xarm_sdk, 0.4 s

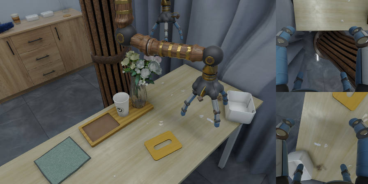R 481 -412 142, 5 1 -100, -44 90 -1, 195, tips 0 -110 179, 110 0 178, 0 110 178, -110 0 179. L 225 189 223, 6 -28 -96, 11 -95 29, 195, tips 0 110 179, 110 0 179, 0 -110 179, -110 0 179. Base. Camera 351 -1127 806, -21 75 -63, 97 22 -6
right.set_servo_cartesian([480.7, -412.0, 141.6, -179.2, 2.6, -154.0])
right.set_gripper_position(850)
right.move_thumb(0.0, -109.9, 178.6)
right.move_index(110.0, -0.2, 178.4)
right.move_middle(-0.4, 110.1, 178.4)
right.move_ring(-109.7, -0.5, 179.0)
left.set_servo_cartesian([225.0, 189.4, 223.0, 163.1, -1.7, 6.8])
left.set_gripper_position(850)
left.move_thumb(0.0, 109.8, 178.8)
left.move_index(109.8, 0.0, 178.8)
left.move_middle(0.0, -109.8, 178.8)
left.move_ring(-109.8, 0.0, 178.8)
base.move(0.0, 0.0, 0.0)

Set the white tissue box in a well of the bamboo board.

right.set_servo_cartesian([572.4, -348.7, 140.7, -179.6, 1.5, -146.8])
right.move_thumb(0.0, -109.6, 178.8)
right.move_index(109.9, -0.2, 178.5)
right.move_middle(-0.4, 110.1, 178.5)
right.move_ring(-109.9, -0.4, 178.7)
left.set_servo_cartesian([225.1, 189.5, 222.9, 163.1, -1.6, 6.8])
base.move(0.0, -0.2, 0.0)
